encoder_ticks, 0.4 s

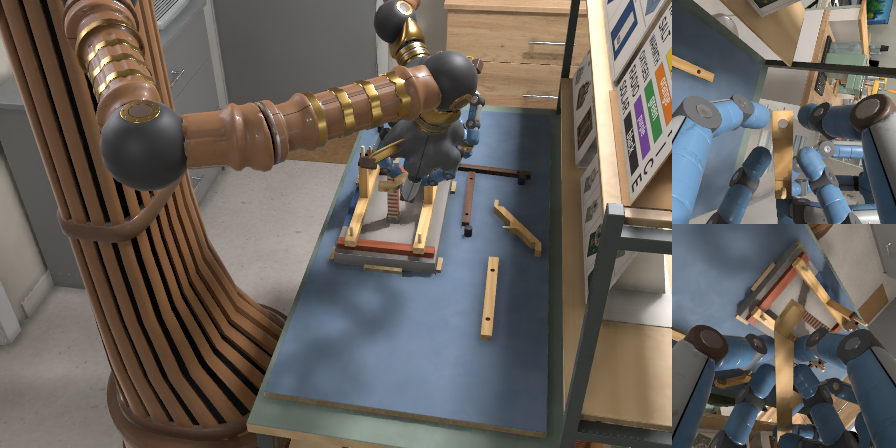R joints 62 84 -93 103 113 -83 -52, 598 -256 316, -25 43 -87, 3 90 44, 23, tips 0 -22 178, 21 2 178, 2 21 178, -20 -1 178. L joints 30 87 -109 119 17 -36 -63, 669 -171 329, 50 -71 -50, 76 9 64, 42, tips 0 31 179, 31 0 179, 0 -31 179, -31 0 179. Torso joints 507. Base. Camera 759 -1334 1052, -21 76 -61, 97 22 -5
2757,3007,995,3223,3335,1098,1452,23,0,-22,178,21,2,178,2,21,178,-20,-1,178,2385,3041,807,3397,2246,1635,1333,42,0,31,179,31,0,179,0,-31,179,-31,0,179,507,0,0,2048

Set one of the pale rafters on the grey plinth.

2757,3006,996,3223,3336,1099,1452,8,1,-17,175,15,-4,175,-4,15,175,-14,5,175,2385,3039,807,3396,2244,1634,1333,33,0,26,179,26,0,179,0,-26,179,-26,0,179,507,0,0,2048
